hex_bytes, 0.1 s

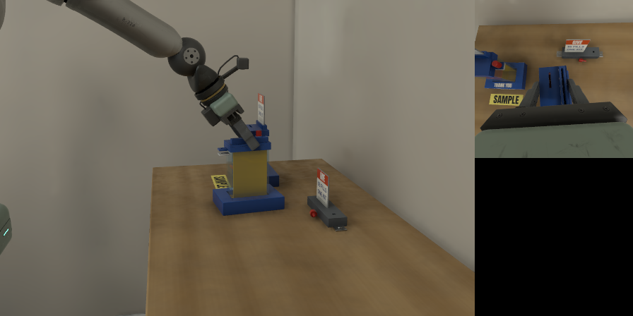R 21 222 1035, 56 82 15, 26 0 -97, 56. Camera 371, 0 24 97, 100 1 0

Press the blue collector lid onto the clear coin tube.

7EE7FF81680080080094A
